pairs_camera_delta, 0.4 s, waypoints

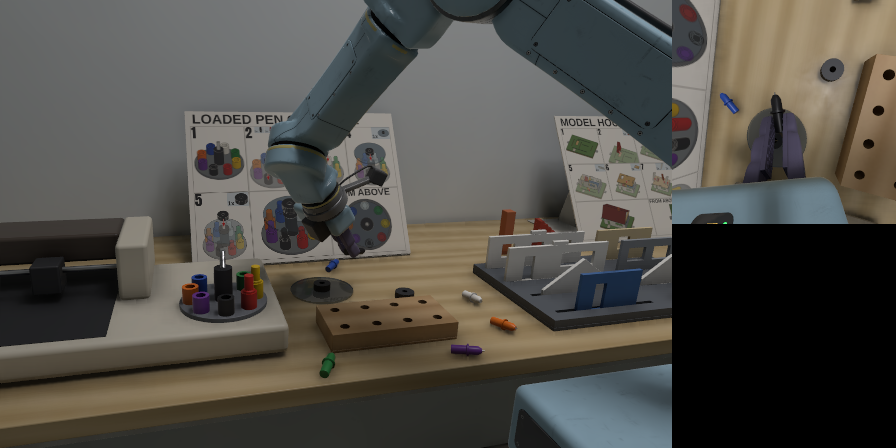R 23 39 847, 40 71 58, 60 27 -75, 10. Camera 358, 4 -96 -29

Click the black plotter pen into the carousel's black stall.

position x=-59 y=-20 z=-79 rotation rx=-12.2 ry=+16.5 rz=+28.3 grip=-10
